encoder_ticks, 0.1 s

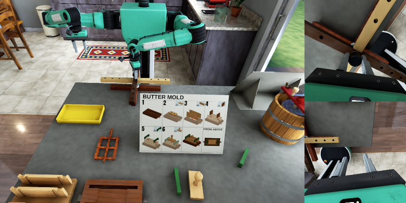R joints 106 80 -84 127 -75 105 41, 404 -385 284, 0 0 -100, 15 -99 0, 46. L joints 100 11 -105 113 94 -73 28, 426 -49 120, 0 -1 -100, -95 -32 1, 34. Torso joints 587. Base. Camera 1465 60 787, -76 1 -65, -1 100 2
3251,2960,1090,3498,1198,3244,2512,46,3184,2178,849,3328,3117,1216,2363,34,587,0,0,2048

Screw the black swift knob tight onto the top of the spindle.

3251,2959,1090,3498,1198,3244,2512,46,3179,2180,855,3332,3104,1209,2073,0,587,0,0,2048
